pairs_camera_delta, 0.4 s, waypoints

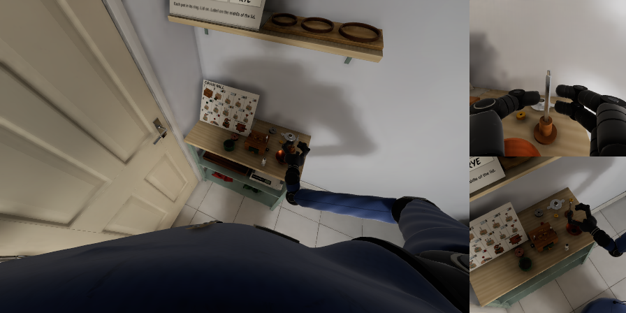R 388 -87 993, 29 -79 54, 96 25 -15, 24, tips 0 -24 159, 15 22 160, -15 23 160. Base. Camera 930, 0 -52 -86

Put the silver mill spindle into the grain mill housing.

position x=+7 y=-18 z=+11 rotation rx=+2.1 ry=+4.0 rz=+5.4 grip=-8 thumb thumb_x=+0 thumb_y=+5 thumb_z=+0 index index_x=+0 index_y=-5 index_z=+0 middle middle_x=+0 middle_y=-5 middle_z=+0 | base forward=+0 left=+0 turn_left=+0.0
